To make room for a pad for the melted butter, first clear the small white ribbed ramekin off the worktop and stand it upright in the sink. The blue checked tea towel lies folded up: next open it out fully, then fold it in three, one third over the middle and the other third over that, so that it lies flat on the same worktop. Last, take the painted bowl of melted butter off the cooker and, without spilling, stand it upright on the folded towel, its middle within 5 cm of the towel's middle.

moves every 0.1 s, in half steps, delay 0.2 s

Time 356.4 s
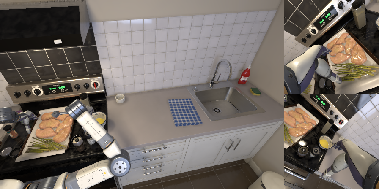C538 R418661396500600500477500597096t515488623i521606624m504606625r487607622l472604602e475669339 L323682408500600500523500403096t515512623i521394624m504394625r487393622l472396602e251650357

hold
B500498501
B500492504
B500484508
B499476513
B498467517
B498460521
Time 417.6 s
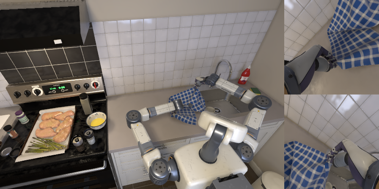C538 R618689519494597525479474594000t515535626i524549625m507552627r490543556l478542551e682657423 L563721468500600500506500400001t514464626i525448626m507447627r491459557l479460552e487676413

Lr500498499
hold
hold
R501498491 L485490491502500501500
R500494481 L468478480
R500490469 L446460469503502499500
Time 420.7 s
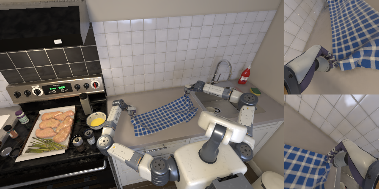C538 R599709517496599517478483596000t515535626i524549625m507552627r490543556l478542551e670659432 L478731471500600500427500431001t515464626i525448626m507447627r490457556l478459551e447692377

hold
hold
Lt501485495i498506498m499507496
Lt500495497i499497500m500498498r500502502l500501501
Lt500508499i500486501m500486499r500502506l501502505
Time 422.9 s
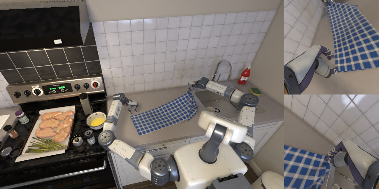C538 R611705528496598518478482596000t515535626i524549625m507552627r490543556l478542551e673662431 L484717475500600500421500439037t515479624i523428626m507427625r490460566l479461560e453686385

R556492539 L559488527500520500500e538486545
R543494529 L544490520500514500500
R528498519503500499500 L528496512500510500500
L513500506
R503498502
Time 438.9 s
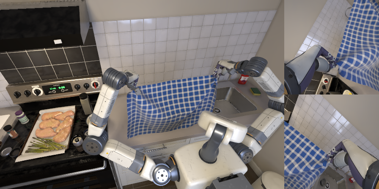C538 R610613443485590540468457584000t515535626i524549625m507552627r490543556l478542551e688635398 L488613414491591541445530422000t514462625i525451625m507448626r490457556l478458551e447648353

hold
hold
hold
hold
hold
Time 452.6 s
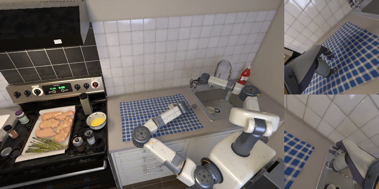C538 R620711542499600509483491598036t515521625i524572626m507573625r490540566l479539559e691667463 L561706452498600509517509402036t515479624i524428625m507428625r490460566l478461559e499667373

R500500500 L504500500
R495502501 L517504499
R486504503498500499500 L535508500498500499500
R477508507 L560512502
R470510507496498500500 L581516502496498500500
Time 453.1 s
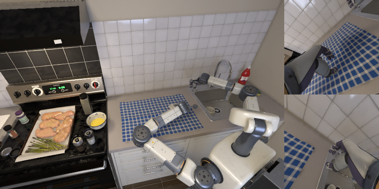C538 R619711542499600508483492598036t515521625i524572626m507573625r490540566l479539559e690667463 L564707451499600508517509402036t515479624i524428625m507428625r490460566l478461559e500667375

R466512510496498500500 L598520501496498500500
R464510509496498500500 L602520502496500500500e570490566
R464512509496500500500 L603520500496500500500e576488563
R463510508496500500500 L602520499496498500500
R462510509496498500500 L603520500494498499500
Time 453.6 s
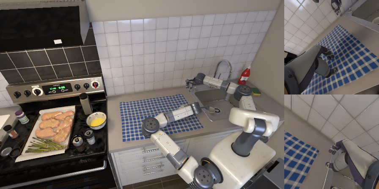C538 R610714544499600504482496598036t515521625i524572626m507573625r490540566l479539559e681667466 L588711452499600505518505402036t515479624i524428625m507428625r490460566l478461559e516665391

R463512510 L602520502
R466512510497498498500 L595518502497500498500
R471510506 L582516501497500498500
R476506504497500501500 L561512500
R485504502 L540508499e538496514
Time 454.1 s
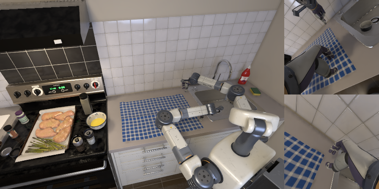C538 R601717546500600501481499598036t515521625i524572626m507573625r490540566l479539559e670669467 L612716452500600501519501402036t515479624i524428625m507428625r490460566l478461559e536667403

R493500503 L521504501500500500500
L507500500
hold
hold
hold
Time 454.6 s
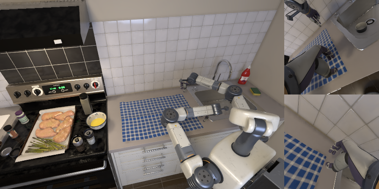C538 R599717546500600500481500598036t515521625i524572626m507573625r490540566l479539559e668669468 L618717452500600500519500402036t515479624i524428625m507428625r490460566l478461559e541666405

R500522500 L501522498
R500544500 L502544497
R500566500 L500566496
R502570501e501522503 L499568497e498550508
R503558499 L500558496e496560507
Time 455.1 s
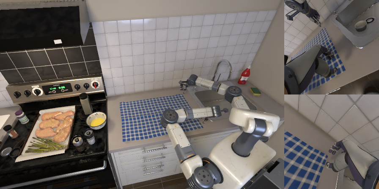C538 R599724546500600500481500598036t515521625i524572626m507573625r490540566l479539559e668673468 L618725451500600500519500402036t515479624i524428625m507428625r490460566l478461559e541670406

R501540498 L500542496e501548505
R498528499 L501528498e501532503
R500524500 L500522500e497526501
R500514500 L500514500e497524501
Le502512501
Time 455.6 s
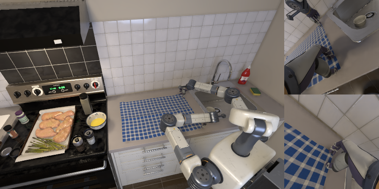C538 R599735546500600500481500598036t515521625i524572626m507573625r490540566l479539559e668676468 L618735450500600500519500402036t515479624i524428625m507428625r490460566l478461559e541681407

hold
hold
hold
Rt500505500i500495500m500496500 L500504504t500495500i500505500m500504500
R501506498 L499504506
R502506497i500494500m500496500 L499504506i500505500m500504500
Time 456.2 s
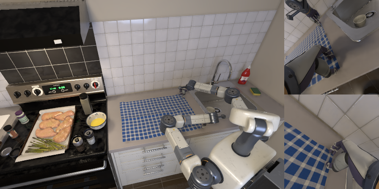C538 R599735546499600500481500598035t515522624i524572626m507572625r490540566l479539559e668676469 L618735450500600500519500402035t515478624i524428625m507428625r490460566l478461559e541683407

R502506497t500505500i500494500m500496500 L499504506t500496500i500505500m500504500
R502506497i500494500m500496500 L499504506t500496500i500505500m500504500
R502506497t500504500i500494500m500496500 L499504506t500496500i500505500m500504500
R502506497t500505500i500494500m500496500 L499504506t500496500i500505500m500504500
R502506497t500505500i500494500m500496501 L498504508t500496500i500505500m500504500
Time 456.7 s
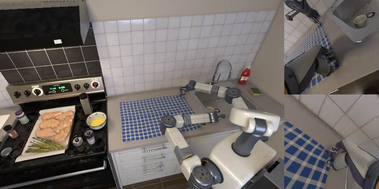C538 R600735545499600500481499598021t515529625i524562626m507565625r490540566l479539559e669676468 L618735451500600500519500402021t515472624i524436625m507435625r490460566l478461559e541683407

R502506497t500505500i500494500m500496501 L498504508t500496500i500505500m500504500
R502506497t500505500i500494500m500495500 L499504506t500496500i500505500m500504500
R502506497t500505500i500493500m500494500 L499504506t500496500i500505500m500504500
R503506495t500506500i500493500m500494500 L499504506t500496500i500506500m500504500
Rt500506500i500493499m500494500 L499504506t500495500i500506500m500504500
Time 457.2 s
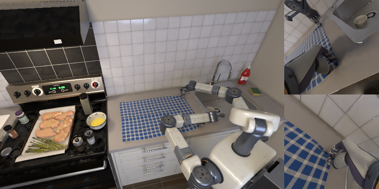C538 R600735544499600500481499598007t515535625i524554626m507558626r490540566l479539559e670675468 L617735453500600500519500402009t515466624i524443626m507441625r490460566l478461559e541683407

R502506497t500506500m500494500 L499504506t500495500i500506499m500505500
R502506497t500508500m500494500 L499504506t500495500i500506499m500505500
R502506497m500494499 L500504507t500494499i500506498m500505500
R503508495t501508497i498495498m499496498 L500504507t500498499m500505500
R503508495498500499500t501515495i498494497m499492496r500500498l500501498 L499504506i499502499m500505500
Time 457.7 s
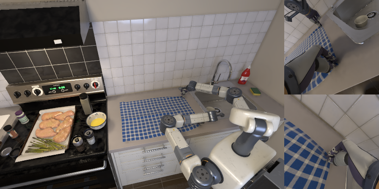C538 R600735542499600501481499598000t514538626i525549625m507552627r490540566l479539559e671675468 L617735454500600500519500402000t515463625i525449626m507448625r490460566l478461559e541683407

Rt502516495i497493498m499491496r500500497l501500497 Lt501494498m499501499
Lt501488497i498503499m499502498r500500499l501500499
Rr500500497l501501497 Lt501486497i498504499m499503498r500500497l501500497
Rr500500497l501500497 L501504503
Lt501487496m500504498r500500497
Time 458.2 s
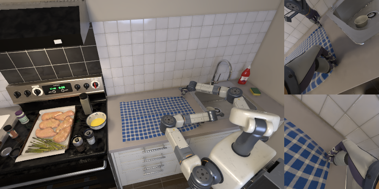C538 R600735542500600500481500598000t514538626i524549625m507552627r490540563l479539556e672675468 L617735454500600500519500402000t515463625i524450625m506449625r490460565l479461558e541683407

R500506500499498497500t502517495r500500497l500500498 L498502503500502500500t501486496i498506498m500506498r500500497l501499498
R494490499501484494500l500500498 L492488502500514500500t502485495m500506497l501499498
R486472496504470490500t502518495r500501497 L485468502500530500500r500500497l500500498
R479452492506458487500m498491496l500501498 L480450502500542500500i498506498r500500497l500500498
R477442488508452484500i498492497 L478444498500550500500l500500498e446470474
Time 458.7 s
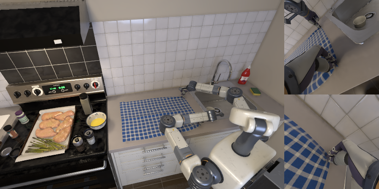C538 R600734542503600501474500597000t514539626i524549625m507552627r491540559l479540553e671675468 L616734455500600500512500401000t514462625i524450626m507449626r490460561l479460555e540683407

R472442488509448485500r499501499 L473444498500552500500r500499498l500499498
R471448489508446484500l500501499 L471446498501554498500r500499498
R470452491509446482500r499501499e488482497 L471452498503552495500l500499499
R471458489511448481500r500501499e485480498 L472458497507550493500r499499499l500499499
R472462488513450482500r500502499l500501500 L471462494508548491500
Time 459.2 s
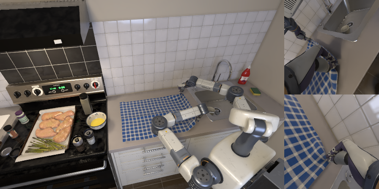C538 R593719539515598513433500574000t514539626i525548625m506552627r490541557l478541551e670670468 L609719455501600501465501406000t514462625i523450626m507449626r491459557l479459552e523677398

R472464488513450480500 L468464495509550489500r499499499
R471468489513450480500 L468466495507548488500r500498499
R467470492513448480500 L465468495507548488500
R469472490513450480500 L465470495509550489500
R469472490513450480500 L465470495509550489500
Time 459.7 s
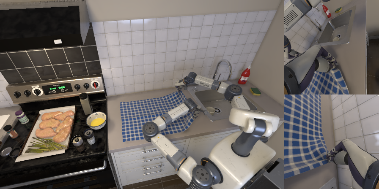C538 R586710537521592532408508539000t514539626i525548625m506552627r490543556l478542551e665667467 L602710453512599505430512429000t514462625i523450626m507449626r490457556l478458551e511683390

R471472489511450481500e472488497 L466472494508550491500
R471472489511450481500 L468472495508548491500
R475474492512456484500 L472476497508544491500
R478480494510464487500 L476480497507536493500
R488488497505478491500 L488488497503520495500
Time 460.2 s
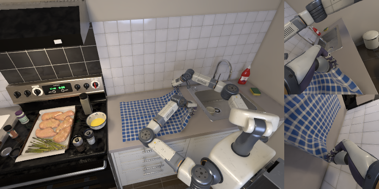C538 R578703535519584550402522499000t514539626i525548625m506552627r490543556l478542551e658665466 L594702452523597506409524465000t514462625i523450626m507449626r490457556l478458551e509691387

L497494498501508498500
hold
hold
hold
L500502500
